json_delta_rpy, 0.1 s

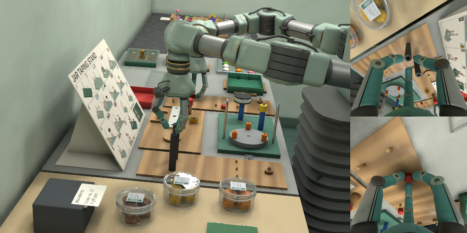R 550 -431 806, 0 0 -100, -87 -49 0, 22, tips 0 -19 147, 16 9 147, -17 10 147. L 626 168 925, 0 0 -100, 100 -5 0, 28, tips 0 22 146, 19 -11 146, -19 -11 146. Base. Camera 651 1430 1462, -2 -93 -38, -100 0 6

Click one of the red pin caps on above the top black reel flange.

{"right": {"grip": 0.02, "thumb": {"thumb_x": 0.0, "thumb_y": 3.0, "thumb_z": 0.0}, "index": {"index_x": -2.4, "index_y": -1.3, "index_z": 0.2}, "middle": {"middle_x": 2.4, "middle_y": -1.3, "middle_z": 0.2}}}
